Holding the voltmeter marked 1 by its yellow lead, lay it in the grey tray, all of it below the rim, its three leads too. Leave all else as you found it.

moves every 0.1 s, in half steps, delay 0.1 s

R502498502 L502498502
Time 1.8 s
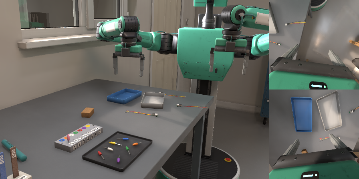C516 R495559529500600500594500467110e461517617 L592549499500600500594500467110e681507524

R496498503 L498504511500512500500
R489498506 L492512522500530500460
R476498511 L486526540500548500460
R464498516 L480540553500560500460
R457498519 L478550560500566500475e490526492
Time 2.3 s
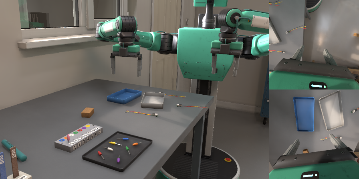C516 R490559531500600500595500467110e460517619 L589554506500600500580500440064e680510523

R455498519 L478554562500568500500e488524492
R453498518 L480558559500568500500
R453498518 L481562555500568500500
R455498518 L483562548500568500500
R457498517 L486562542500570500500
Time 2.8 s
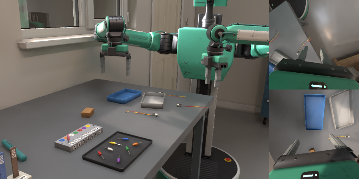C516 R477559536501600500595500467110e456519626 L583570520500600500530500405045e676518521

R464498516 L490552533500564502500
R476498511 L494540522500554502500e491526496
R489496506 L498522511500536500500e491512498
L501508506e494504499
hold
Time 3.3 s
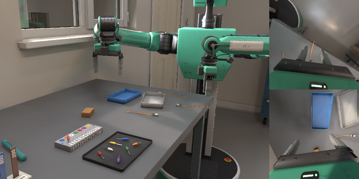C516 R471559538501600500595500467110e455520629 L581579525500600500490500401045e674524520

hold
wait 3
R505496503 L504496501
hold
R504496501
hold
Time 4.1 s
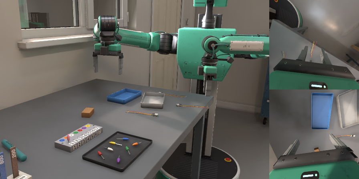C516 R471558538500600500595500467110e455520629 L581579525500600500490500400045e675523520

hold
L501518504500502500463
L501540504500504500500
L500556502500506500500
L500558502
L500548502
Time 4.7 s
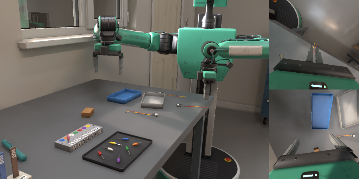C516 R471558538500600500595500467110e455520629 L581587526500600500487500401006e674529519

L502536502500502500500
L502524502
L502518502e500506500
Re503494493 L502514502
hold
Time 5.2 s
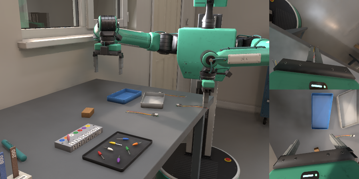C516 R471558538500600500595500467110e456520629 L581594526500600500486500401006e674531519

hold
hold
L502512502500500500494
hold
hold
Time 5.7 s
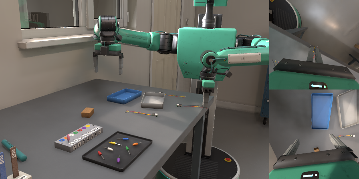C516 R471558538500600500595500467110e456519629 L581594526500600500486500401000e674531519

hold
L502510502
L502494502499500494500
L500474502499500486500
L494446501497500476500
R503496504 L488422502496500468500
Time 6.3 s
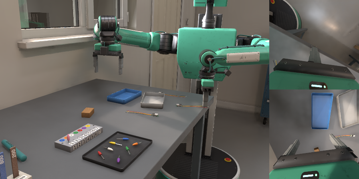C516 R471559538500600500594500467110e455519629 L581591526506600500486501401000e668527519

L476414505494500462500
L464418505494500460500e386412530
L452428506495500466500e381398545
L446438505494500473500e387408554
L446450505496500478500e395430556
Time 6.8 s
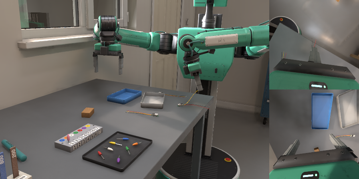C516 R471559538500600500595500467110e455519629 L571571526537593495486500401000e641505528

L447458503496500482500e402444559
L453464501497500486500e418458556
L460464504498502490500e432470549
L461456510499512496500e449476541
L457450519500528500500e459480537
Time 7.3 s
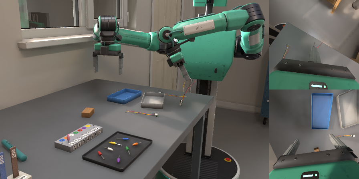C516 R471558538500600500594500467110e455519629 L558561527550587493485500401000e622493541

L450446533498546500500e461480539
L441448543498560500500e461478541
L434458548500570500500e463480540
L433472551500576500500e466484535
L431488553500580500500e472490530
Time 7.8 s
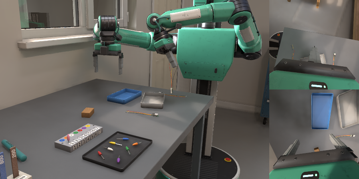C516 R471558538500600500594500467110e455519629 L545550535542587473446500416000e614488549

L431494551498580500500e477496525
L434498548498574500500e481500518
L440500545500568502500e485512505
L450506537500558502500
L459514531500548500500
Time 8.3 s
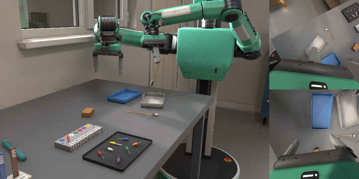C516 R471558538500600500595500467110e456519629 L525548549513587451403500475000e608487555

L470516523500534500500
L481516518500524502500
L494510509500512502500
hold
hold
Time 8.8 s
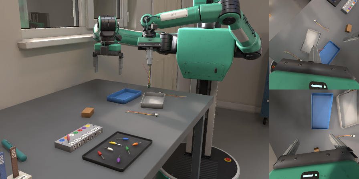C516 R471558538500600500595500467110e456519629 L519552553501587450400500498000e607489554

L502498502
hold
hold
hold
hold
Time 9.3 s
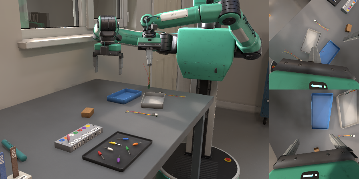C516 R471558538500600500595500467110e456519629 L519552553501587450400500498000e607489554

hold
hold
hold
hold
hold
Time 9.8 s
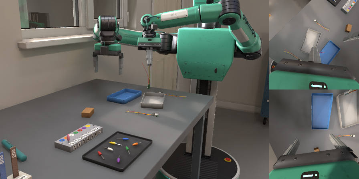C516 R471558538500600500595500467110e456519629 L519552553501587450400500498000e607489554

hold
hold
hold
hold
hold
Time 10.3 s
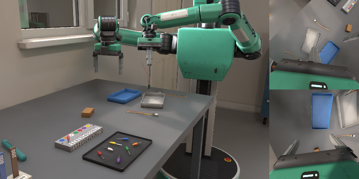C516 R471558538500600500595500467110e456519629 L519552553501587450400500498000e607489554

hold
hold
hold
hold
hold
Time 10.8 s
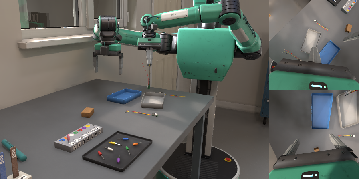C516 R471558538500600500595500467110e456519629 L519552553501587450400500498000e607489554

L512504498500496500500
L519510494500492500500
L517518494500490500500
L509522496500490500500
L502524498
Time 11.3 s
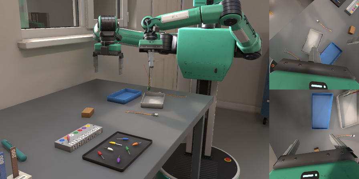C516 R471558538500600500595500467110e456519629 L522556552504587450400500491000e608491553

L499526496500496500500
L501530487
L505532476504500501500e501520485
L509532465511500502500
L512534457517500503500
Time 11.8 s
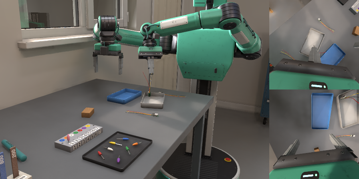C516 R471558538500600500595500467110e456519629 L522564547505588453401500490000e608495550

L513540452523500503500
L513542452527500503500
L513546452531500504500
L513550456536500505500
L514552458536500505500e523564463
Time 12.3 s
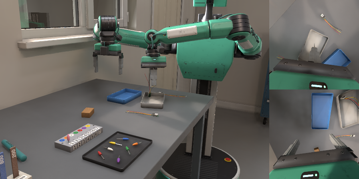C516 R471558538500600500595500467110e456519629 L524575535503597474401500490000e614505540

L511552463531500504500e515562472
L508548472523500503500e510552482
L506546480519502502500
L507534482513500501500
L506526489506500501500
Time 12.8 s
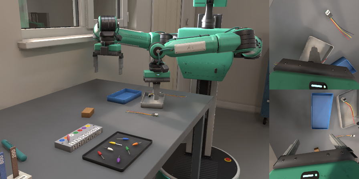C516 R471558538500600500595500467110e455519629 L526588527500600499401500490000e619522533

L505516493502500502500
L504510497
L502502500
hold
hold
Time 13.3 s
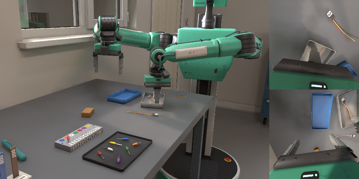C516 R471558538500600500595500467110e455519629 L526591526500600500401500490000e619524532

hold
hold
L502498502500500500514
hold
hold
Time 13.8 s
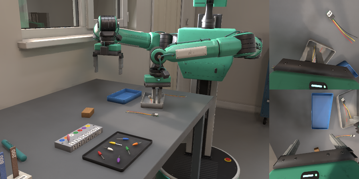C516 R471558538500600500595500467110e455519629 L526591526500600500401500490014e619524532

hold
L504488501
L504472501
L504450497
L503430495e495468507
L505416493500500500540e498456511
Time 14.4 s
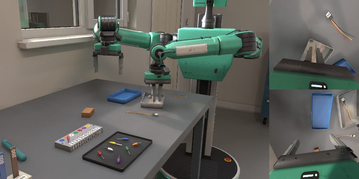C516 R471558538500600500595500467110e455519629 L526584525500600500401500490014e619519533

L504410491500500500540
L505420493500500500540
L504434497500500500522
L504456499
L502480502
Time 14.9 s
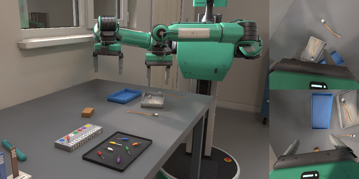C516 R471558538500600500595500467110e455519629 L526565523500600500401500490070e620511535

L502494502
hold
hold
hold
hold
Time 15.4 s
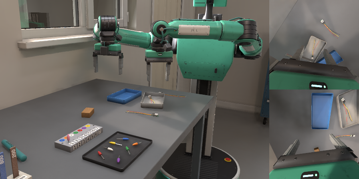C516 R471558538500600500595500467110e455519629 L526564523500600500401500490070e620510535

hold
hold
hold
hold
